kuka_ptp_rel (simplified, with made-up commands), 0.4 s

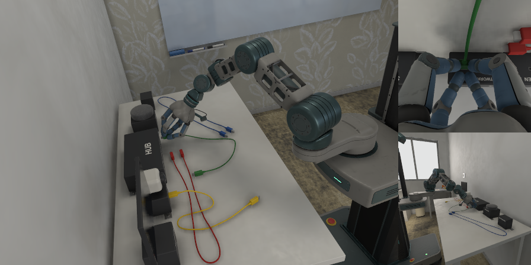R joints -5 77 53 78 -43 20 -85, 602 -420 61, 70 -7 -71, 57 65 50, 15, tips 0 -21 156, 20 0 156, 0 12 158, -12 0 158. Torso joints 574. Base. Camera 705 646 778, -18 -80 -57, -94 31 -13

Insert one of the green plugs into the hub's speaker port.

PTP_REL {A1 -0.16, A2 -0.60, A3 0.10, A4 -0.46, A5 0.74, A6 -0.15, A7 0.18}
GRIP(0.0)
